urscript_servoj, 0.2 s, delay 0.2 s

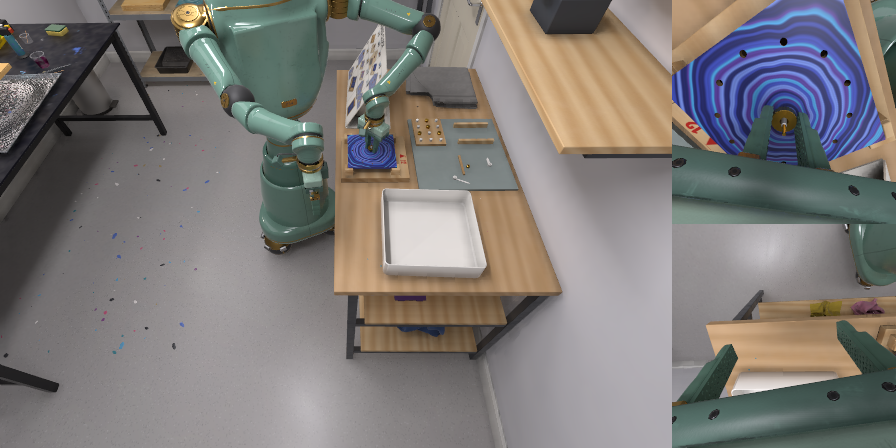R joints 75 -6 -36 38 78 -127 -5, 613 -81 1014, 0 0 -100, -97 23 0, 110. L joints 81 52 -112 115 89 -77 -155, 365 239 870, -1 0 -100, -92 -40 1, 25. Torso joints 391. Base. Camera 1249 -270 1797, -54 22 -82, 39 92 -2
servoj([1.3032, -0.0969, -0.6290, 0.6554, 1.3562, -2.2209, -0.0913]) # right
rq_move(0) # right
servoj([1.4145, 0.9093, -1.9507, 2.0148, 1.5515, -1.3483, -2.7029]) # left
rq_move(197) # left
set_torso([0.391])
set_base([0.000, 0.000, 0.0000])

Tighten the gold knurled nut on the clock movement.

servoj([1.3046, -0.0976, -0.6294, 0.6520, 1.3551, -2.2185, -0.0937]) # right
servoj([1.4144, 0.9065, -1.9501, 2.0093, 1.5567, -1.3500, -2.8999]) # left
rq_move(210) # left
